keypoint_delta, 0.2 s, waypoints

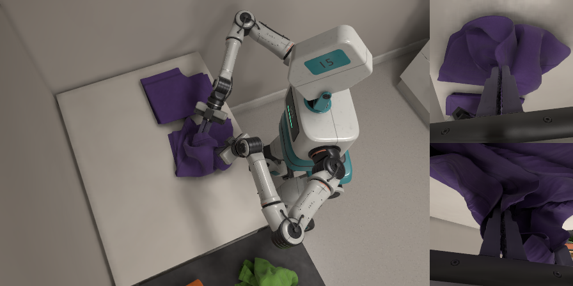R 11 1377 703, -34 61 -71, 90 1 -43, 4. L 96 1333 655, -36 86 35, -71 0 -71, 4. Base. Camera 2243, 5 89 46, 100 -6 0

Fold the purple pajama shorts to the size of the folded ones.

R494500503507501496517501496 L509517503497495510490495504 B500500500
